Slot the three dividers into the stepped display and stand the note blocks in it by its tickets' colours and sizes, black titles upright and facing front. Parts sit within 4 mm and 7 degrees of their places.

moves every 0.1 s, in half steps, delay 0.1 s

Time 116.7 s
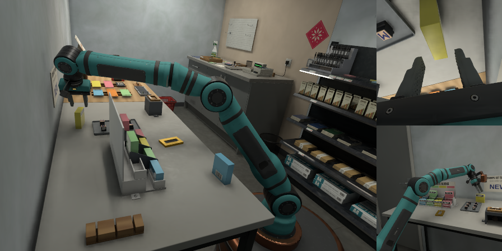C523 R389592497490588546402500479045

hold
hold
R504516499
R504536499500502500500
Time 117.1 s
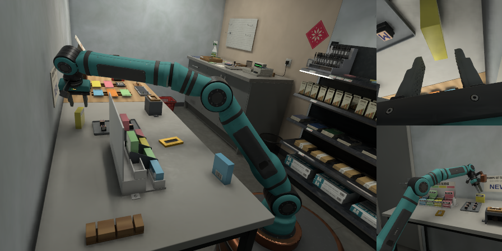C523 R389592496490588546402500479045

R504546499
R502540498
R502524498
R502510498
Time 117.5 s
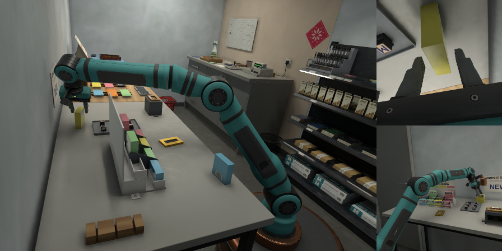C523 R389600496491588546402500480045

hold
hold
R502496500500500500474
hold
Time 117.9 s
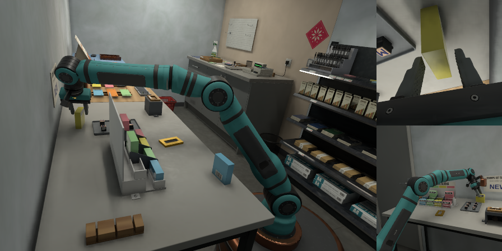C523 R389601496491588546402500480045

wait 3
R502496498500500500495
hold
hold
R504476499
R504452499
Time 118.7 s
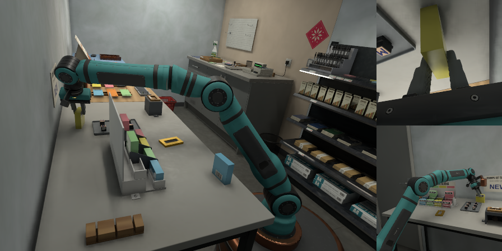C523 R389601496491588546402501480024

R504420499
R507398497
R517386495
R535382491
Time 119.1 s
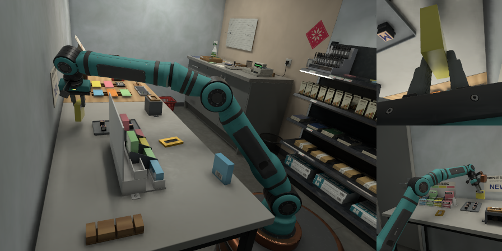C523 R389589496491588546402500480024

R561390484
R582402478
R599420474500498502500
R608434469
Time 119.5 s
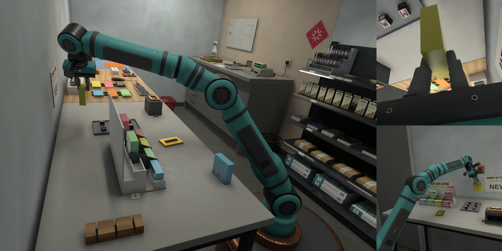C523 R398571494491588546402500480024

R614446465498498502500
R615456459
R617462454498496502500
R616464448496494501500
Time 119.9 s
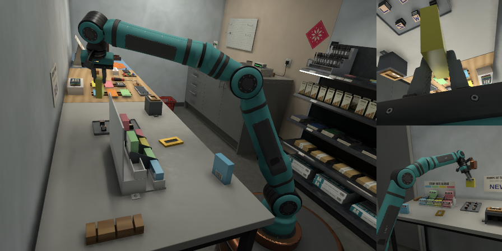C523 R417561488489589545402499478024

R610462439496494501500
R603462430493492503500
R591462417493490502500
R582462408491488504500
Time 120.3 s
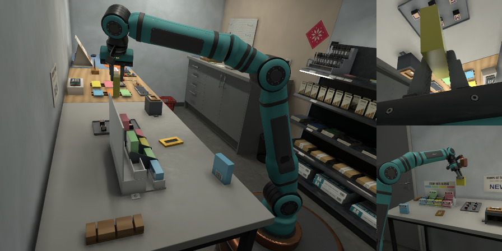C523 R436555478486589543403497475024

R569466395488486505500
R560474389488484505500
R556492390488484505500
R555516396490488503500
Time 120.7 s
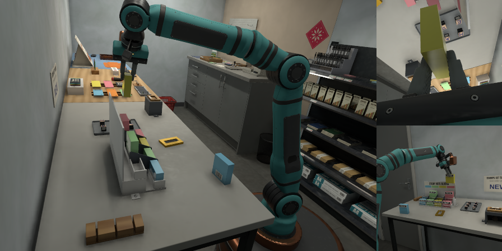C523 R449549460481591536406493467024

R550548414492492503500
R537576433
R517598453497496501500
R502604468
